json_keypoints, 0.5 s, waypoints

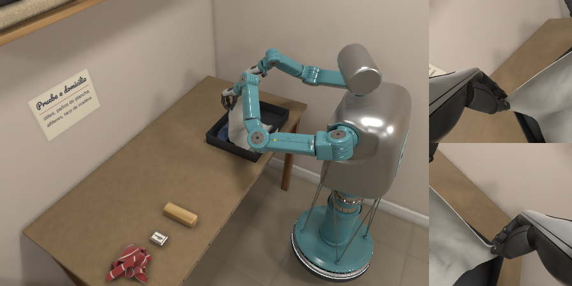R 636 -107 1052, 4 0 -100, 100 -1 4, 0, tips 15 37 125, 22 49 125, 4 49 126. L 637 102 1052, 4 1 -100, -100 0 -4, 0, tips 16 -39 125, 22 -52 126, 4 -51 126. Base. Camera -46 1203 2006, 43 -60 -68, -84 -54 -6
{"right": {"points": [631.4, -107.3, 1172.2, 626.1, -107.1, 1051.9, 646.0, -107.2, 1052.7], "thumb": [15.0, 36.7, 125.4], "index": [22.2, 49.1, 125.3], "middle": [4.3, 48.5, 125.6]}, "left": {"points": [633.0, 101.9, 1172.1, 627.3, 102.5, 1051.9, 647.3, 102.4, 1052.6], "thumb": [15.6, -39.0, 125.5], "index": [21.9, -52.4, 126.3], "middle": [4.2, -50.6, 126.1]}, "base": [0.0, 0.0, 0.000]}

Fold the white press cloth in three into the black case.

{"right": {"points": [595.4, -105.2, 1191.3, 601.2, -105.3, 1071.0, 621.0, -105.4, 1073.6], "thumb": [16.3, 54.3, 119.7], "index": [19.8, 40.0, 121.8], "middle": [4.7, 42.9, 122.7]}, "left": {"points": [599.2, 100.1, 1191.2, 605.2, 100.0, 1070.9, 625.0, 100.0, 1073.5], "thumb": [16.6, -57.1, 119.0], "index": [20.0, -39.6, 121.3], "middle": [4.6, -44.5, 123.0]}, "base": [0.1, 0.3, 0.000]}
